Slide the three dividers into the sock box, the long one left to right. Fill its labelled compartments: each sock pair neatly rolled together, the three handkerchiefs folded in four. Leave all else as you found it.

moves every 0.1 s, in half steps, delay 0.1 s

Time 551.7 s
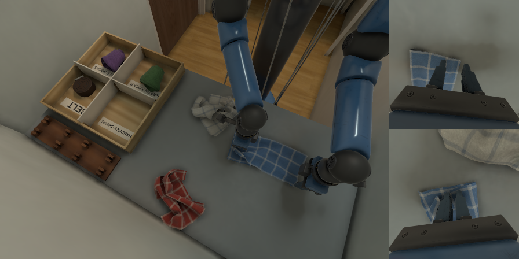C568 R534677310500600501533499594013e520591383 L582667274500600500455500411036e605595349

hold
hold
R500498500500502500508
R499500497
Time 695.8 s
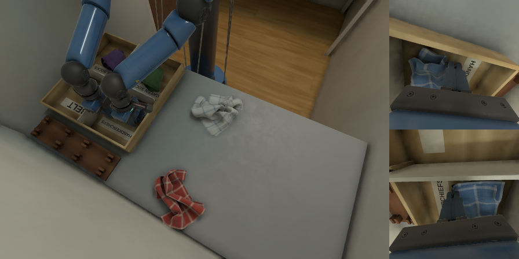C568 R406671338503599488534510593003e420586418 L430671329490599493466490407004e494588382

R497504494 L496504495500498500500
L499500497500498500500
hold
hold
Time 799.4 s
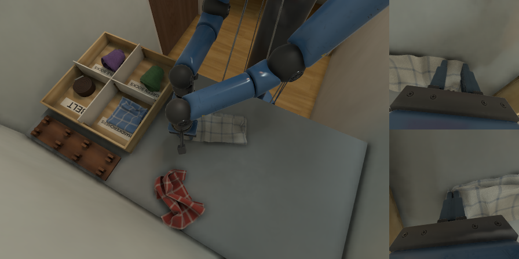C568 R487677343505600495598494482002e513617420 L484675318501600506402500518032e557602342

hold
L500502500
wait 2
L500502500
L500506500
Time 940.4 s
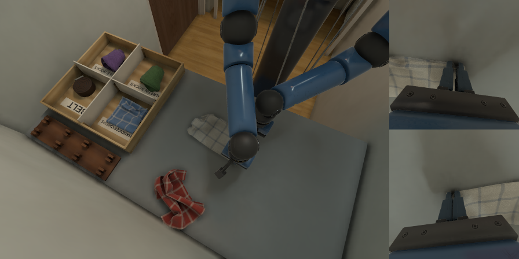C568 R529677294505600507417501555003e525594366 L545677319496600495583500444005e619604353

hold
hold
R499506502 L502506501501500498500
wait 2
R498498503502500501500 L500498500
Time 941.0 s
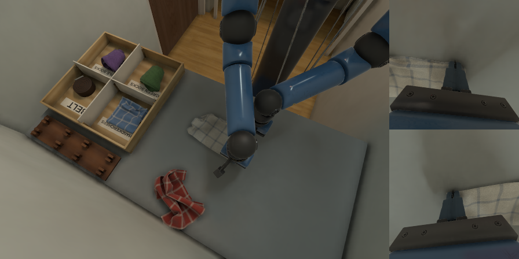C568 R529677294505600507417501555003e525594366 L545677319497600495583500444003e618604353

R498490503 L500490500
R499482502 L498484499
R500478504 L498480499
R500476504 L497476501
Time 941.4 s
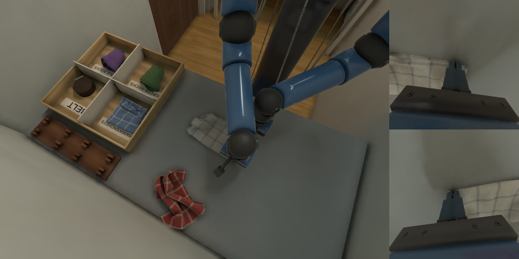C568 R528674295505600507417500556003e525595368 L544674318497600495583500444002e619604353

R498474503 L496474502
R495474504 L496474502
R494474503 L495472501
R493470505 L492470502
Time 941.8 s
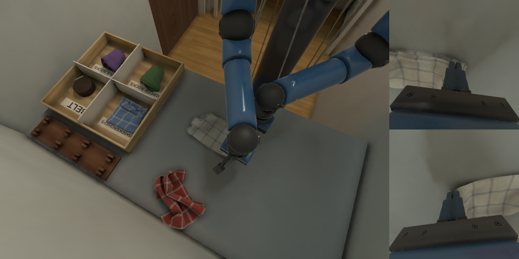C568 R527668296505600507417500556003e524596371 L543668319497600495583500444002e619604353

R493466505 L491468504
R493466505 L490464506
R492468507 L490466506
R494480506 L494480503
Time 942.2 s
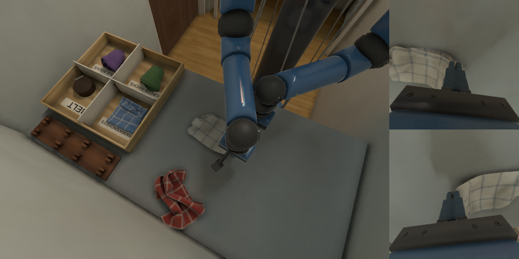C568 R526661297505600507417500555003e524597373 L541661320497600495583500444002e617604352

hold
R501498498 L500500500
hold
hold
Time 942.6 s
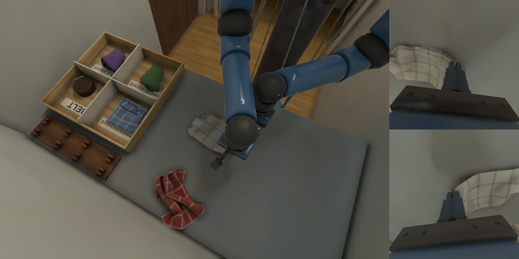C568 R526660297505600507417500556003e524597373 L541660320497600495583500444002e617604352

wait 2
R500496500 L500496500
R500486500e499484497 L500484500e502484501
R500470500e499466497 L500468500e502466501
R500456500e501456498 L502456501e502458501
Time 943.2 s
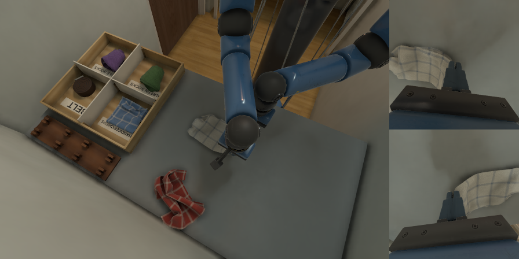C568 R526658297505600507417500556003e524594373 L541658320497600495583500444002e617600352

R499448502e500458500 L502450501e502458501
R499448502e500458500 L500448500e500458500
R499454502e501458498 L500454500e500458500
R500460500e501458498 L500460500e500458500
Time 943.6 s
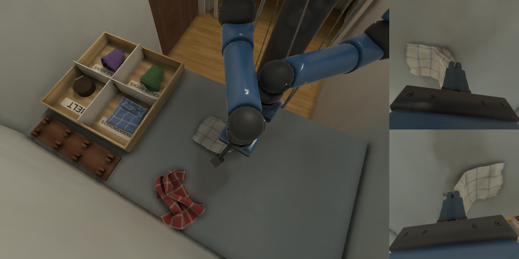C568 R525647297505600507417500556003e524584373 L541647320497600495583500444002e617591352

R500466500e501458498 L500466500e500458500
R500474500e501460498 L500474500e500462500
hold
hold
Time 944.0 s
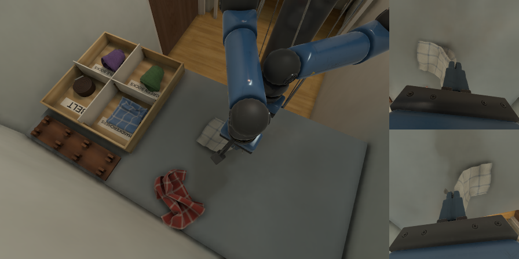C568 R525640297505600507417500556003e524577373 L541640320497600495583500444002e617583352

hold
hold
hold
R500496500 L500496500
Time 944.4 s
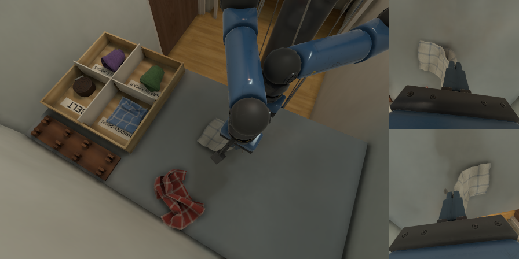C568 R525640297505600507417500556003e524577373 L541640320497600495583500444002e617584352

R497476501500504500500 L497476501498504499500
R492456502498508499500 L494456499497508501500
R489450503498510499500 L492448498497508501500
R489452503499510497500 L494450499497508498500
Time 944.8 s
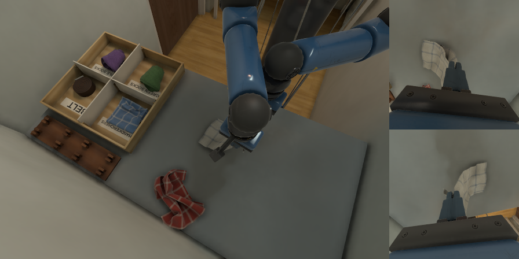C568 R524634297505600506419501559003e523578374 L540634320497600494581499441002e616584352

R489454503498508496500 L495454497497508498500
R489456503498510496500 L496458495497510498500
R491460504498514496500 L497460494497514498500
R491462504498518496500 L500460493496518495500
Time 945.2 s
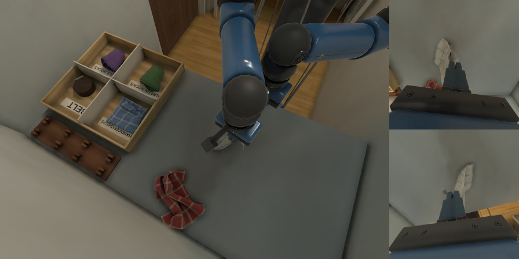C568 R522624298508600504424504565003e522578375 L539624319497600491576497435002e614583351

R488464505496520495500 L501462491494520494500
R488464505496520495500 L501464491493520496500
R488466505496520495500 L502468489495520497500
R488470505497520494500 L502470489495520497500
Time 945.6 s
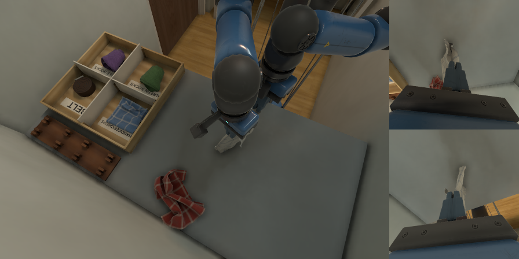C568 R519616299512599499435509575003e521578377 L539616317499599487565491425002e611583350

R489474503497520494500 L503474488493520496500
R489478503496520495500 L501478487493522496500
R491482504495522497500 L499482486495522497500
R491486504495522497500 L500484484495522497500
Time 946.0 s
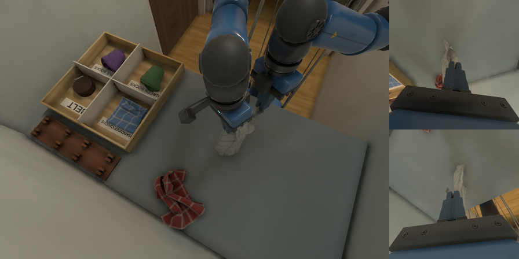C568 R517610300515599493448514584003e520579379 L540611314499599483552486416002e609583349

R491488504495522497500 L500486484494522499500
R491486504497522498500 L500488484494522499500
R492488502496522500500 L500490484494522499500
R492490502494524499500 L501488482494522499500
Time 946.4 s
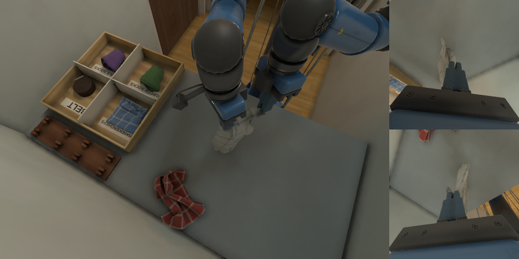C568 R515607300515598487463518591003e519580381 L539608310497598479537482409002e609583349

R492490502495524497500 L499490481494522499500
R492490502495522497500 L498492480496522500500
R492492502497522498500 L498492480496524500500
R495494501497522498500 L499492481495524497500
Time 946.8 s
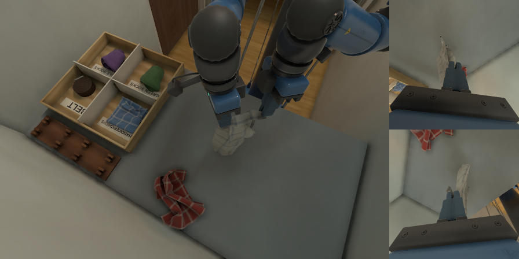C568 R513606301514597481480522596003e519581384 L539606306493597477520478405002e609583349

R496494500494522499500 L497494482495522497500
R496494500494522499500 L495494481494522499500
R496494500496522500500 L495494481495520501500
R496494500497520501500 L497494482497520501500
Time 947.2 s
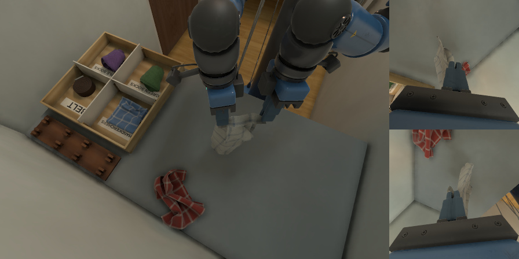C568 R512604301512596475497526597003e520581387 L538604302490596474503474403002e609583348

R497494501497520501500 L494494483497520501500
R497496498497520501500 L492494482495520501500
R495496497497520501500 L493496480496518500500
R496496500497520501500 L493496480497518501500
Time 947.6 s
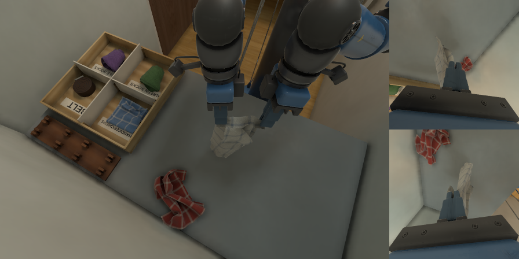C568 R511603301507596471512528595003e521582388 L537603298486595473489471405002e608583347

R496496500496518500500 L492494482497520501500
R497496498495518501500 L492496482497520501500
R497496498497520501500 L490496481496520502500
R495496497497520501500 L491496479496520502500
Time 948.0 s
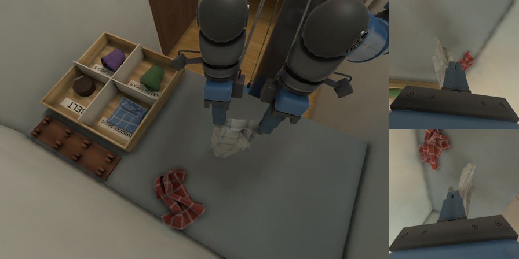C568 R510603300502595468525531592003e521582390 L535602293481595474475470408002e607583346

R495496497497520501500 L491496479497520501500
R497498498497520501500 L491498479496518500500
R496498495497520501500 L489498480496518500500
R496498495497518501500 L489498482497518501500
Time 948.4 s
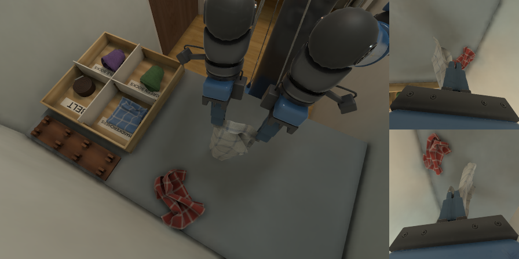C568 R509602300496594466539533586003e522582390 L533602289477594474462467414002e605582344

R498498499497510501500 L494498487499512502500
hold
hold
R500500500
